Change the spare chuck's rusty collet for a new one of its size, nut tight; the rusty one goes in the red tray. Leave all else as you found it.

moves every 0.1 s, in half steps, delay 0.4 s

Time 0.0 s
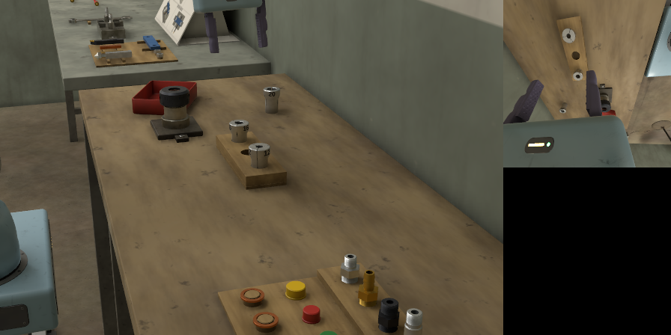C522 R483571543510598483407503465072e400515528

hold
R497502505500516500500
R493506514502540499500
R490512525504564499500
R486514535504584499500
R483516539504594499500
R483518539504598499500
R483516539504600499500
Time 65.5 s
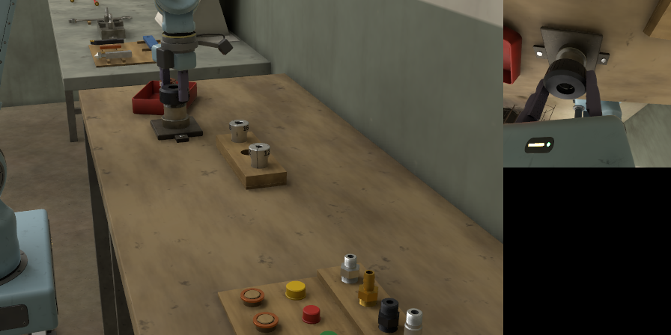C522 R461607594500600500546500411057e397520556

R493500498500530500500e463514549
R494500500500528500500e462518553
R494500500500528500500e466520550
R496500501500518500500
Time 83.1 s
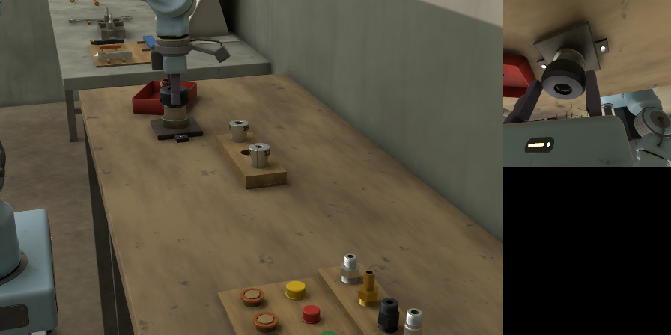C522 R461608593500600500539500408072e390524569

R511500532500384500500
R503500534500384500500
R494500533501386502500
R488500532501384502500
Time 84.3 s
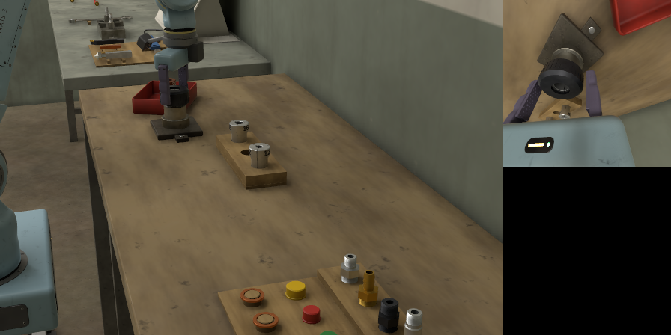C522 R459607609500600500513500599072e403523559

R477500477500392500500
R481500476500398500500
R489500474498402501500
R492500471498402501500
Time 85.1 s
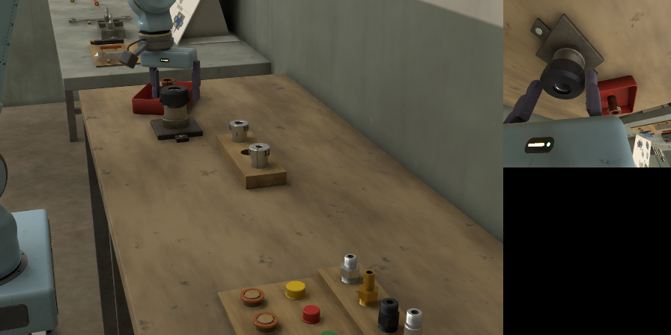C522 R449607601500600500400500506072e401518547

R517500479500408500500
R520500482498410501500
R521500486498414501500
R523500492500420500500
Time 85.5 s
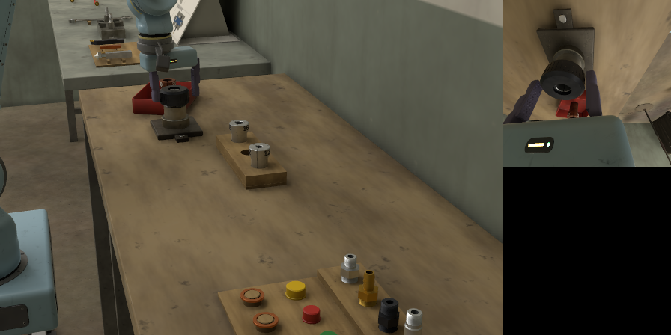C522 R451607595500600500420500440072e402517543

R524500496501418502500
R525500502501410502500
R524502506500408500500
R518500506500438500500
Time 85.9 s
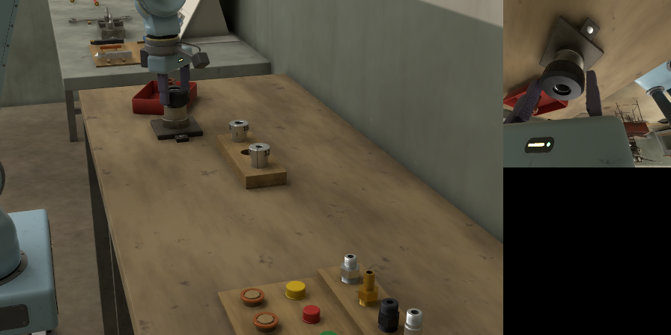C522 R456607592500600500474500404072e404518541

R507500502500478500500
hold
hold
R499500502500500500460
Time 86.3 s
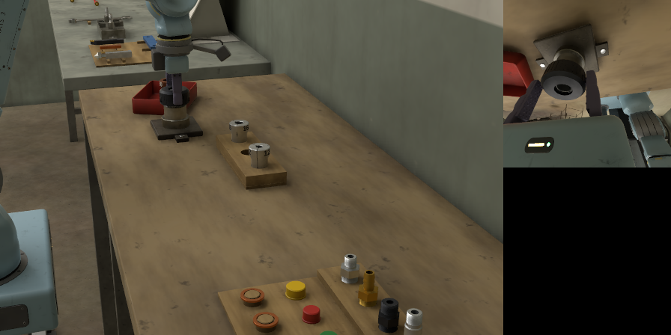C522 R461607593500600500533500406072e409519541

R495500505500508500460
R488500503500542500460
R481500499500578500460
R477500500500592500490
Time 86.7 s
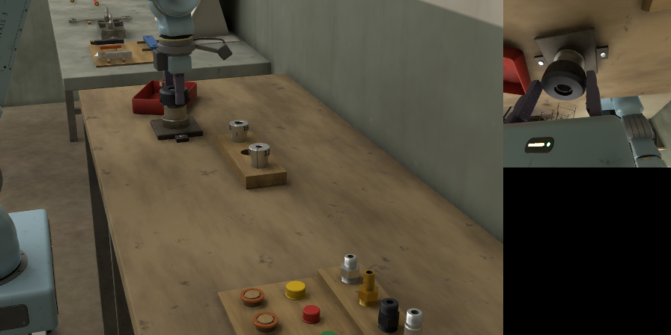C522 R461607593500600500535500406072e409519541

R476500504500594500490
R478500510499594498490
R479500514499594498500
R482500517501592498500
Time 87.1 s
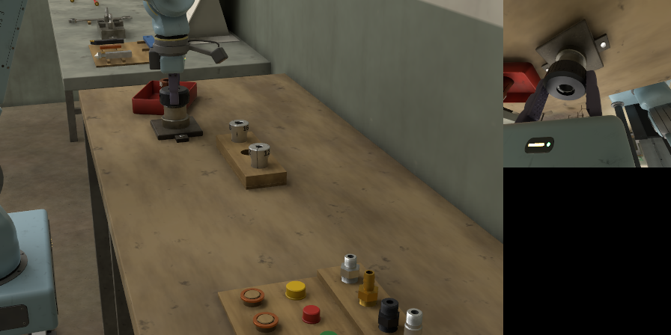C522 R457608593500600500487500401057e406518541

R487500520502592499500
R490500523502592499500e489502520
R494500524501594498500
R499500527499594498500
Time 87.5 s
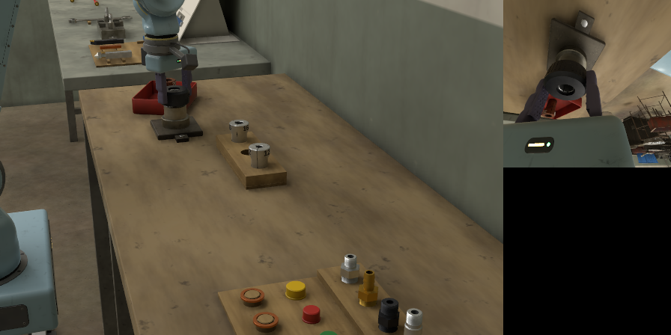C522 R452608596500600500425500434057e403518543

R503498526501594498500
R509498527501598498500
R513498526499600498500
R519498524499604498500
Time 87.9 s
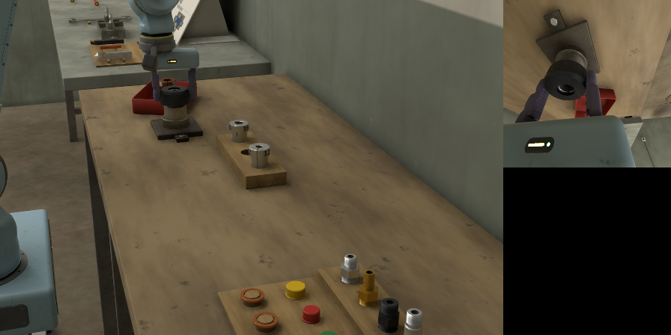C522 R450608600499600500400499499057e401518547

R524498521499606498500
R527498516499606496500
R530498511499608496500
R532498504499610498500
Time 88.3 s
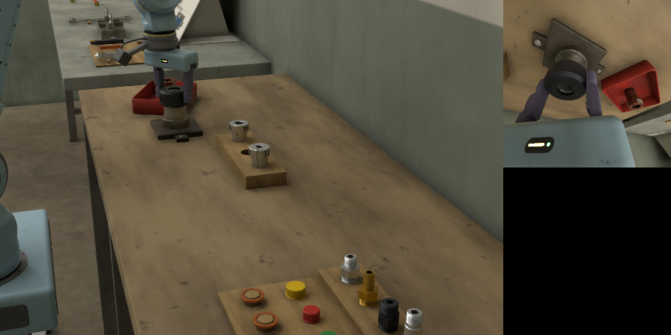C522 R452608605499600500428499569057e402520552

R532498498498610499500
R531498492498608499500e497510528
R528498487498608499500e492508525
R526498481498612499500
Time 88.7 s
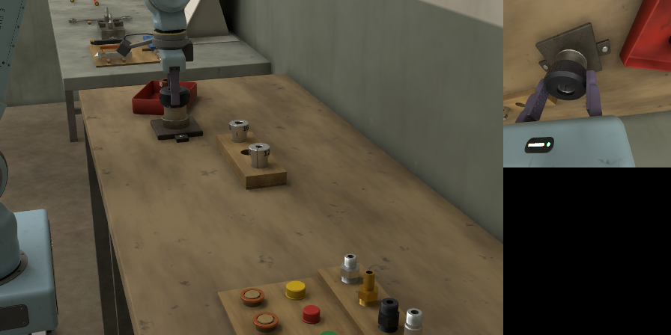C522 R457608608500600501503499600057e403522557

R521498476498612501500
R516498473498612501500
R509498471498612501500
R503498472500602500500
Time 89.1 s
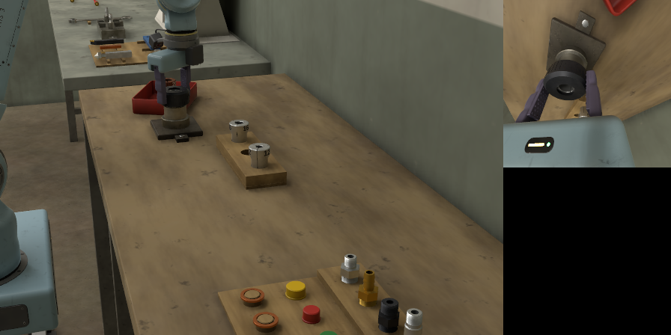C522 R463608606500600501576499565057e402523562

R498498476500588500500
R495498481500574500500
R494498483500564500500
R493498487500552500500
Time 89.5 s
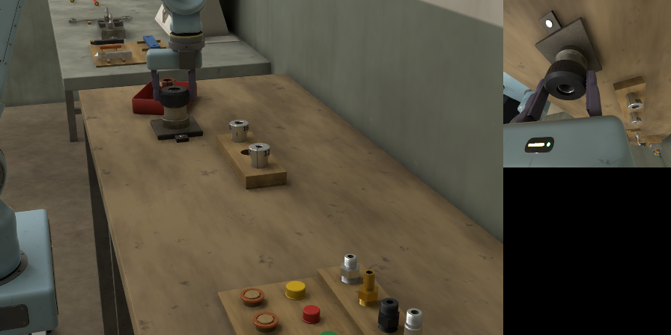C522 R465608600500600500599500488057e399523564

R493498489500542500500
R494498491500538500500e487502507
R494498493500532500500e488502509
R497498497500520500500
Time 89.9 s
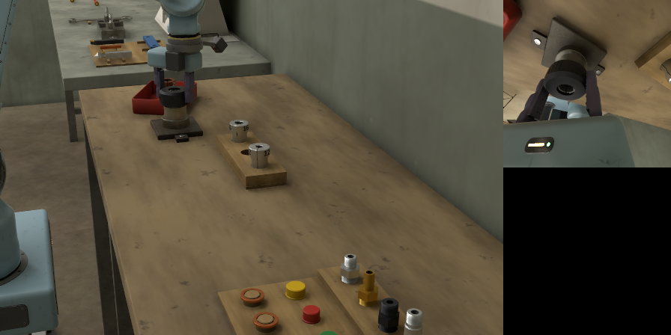C522 R464608597501600500582500443057e396523564

hold
hold
hold
hold
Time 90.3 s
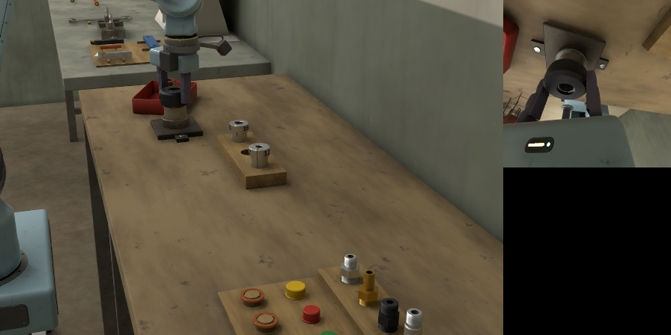C522 R463608595500600500569500428056e394523566

hold
hold
R501498498500506500515
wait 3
R502498499500502500500
R503496497
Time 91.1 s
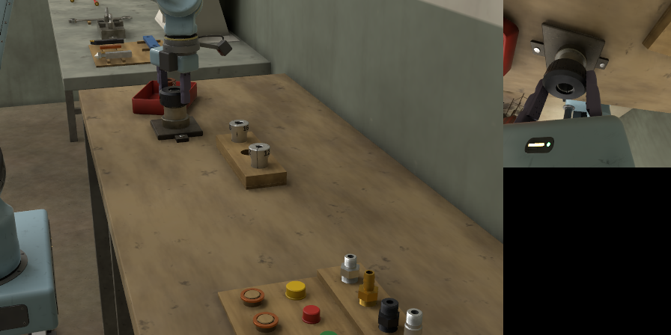C522 R463608595500600500568500427069e394523565

R503486495
R503468495
R504448499
R505430503
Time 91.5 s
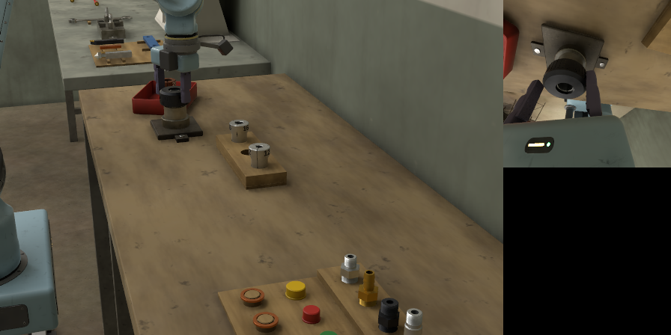C522 R463607595500600500567500426071e394523565

R510420508
R518422514
R521434517
R516452514
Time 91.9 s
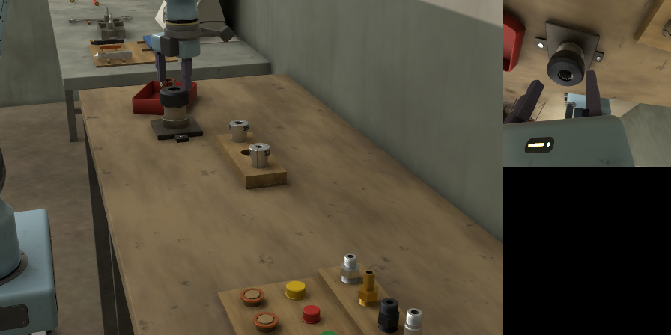C522 R464596595500600500567500426071e393521561

R511472510
R505490505
hold
hold
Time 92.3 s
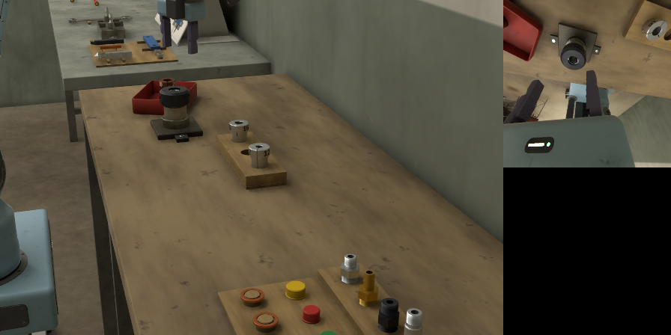C522 R468581598500600500567500426071e395522561

hold
hold
hold
hold
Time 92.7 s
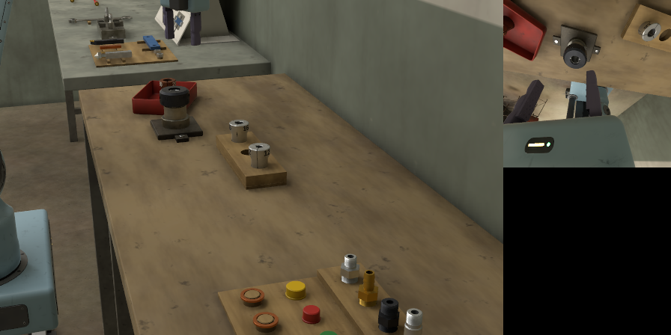C522 R468580598500600500567500426071e395522562

hold
hold
hold
hold
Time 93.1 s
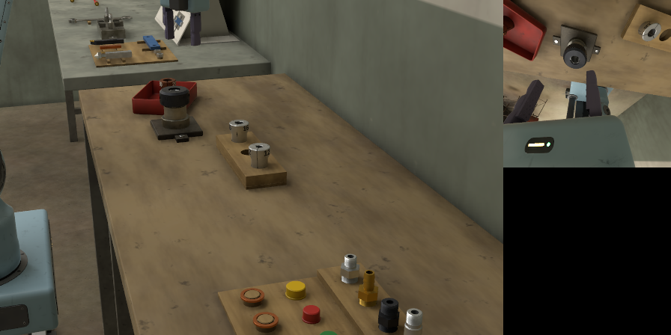C522 R468580598500600500567500426071e395522562

hold
hold
hold
hold
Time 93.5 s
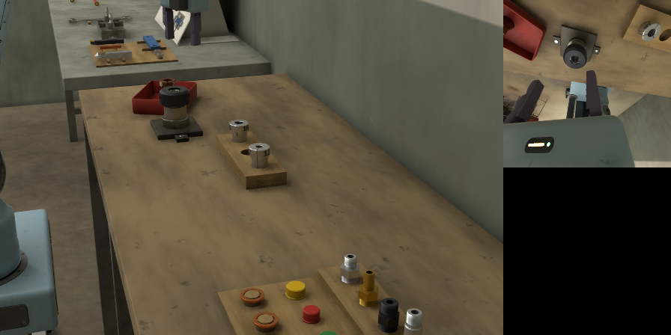C522 R468580598500600500567500426071e395522562

done
